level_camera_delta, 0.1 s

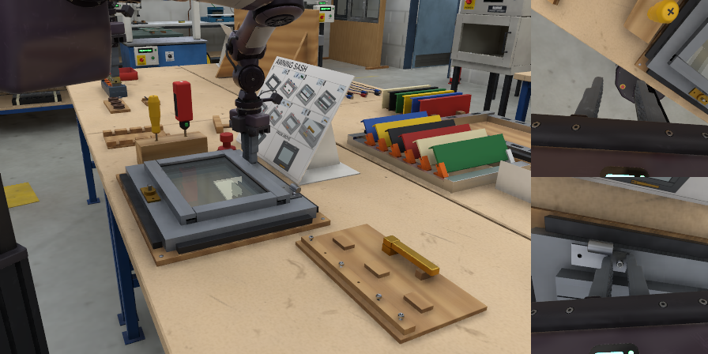R -41 398 1130, 0 100 0, 65 -1 -76, 17. L -403 185 1189, 0 100 0, 81 0 -58, 40. Base. Camera 452, 0 37 93, 100 0 0

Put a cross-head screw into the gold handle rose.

R502480498500500500500 L500500500 B500500500
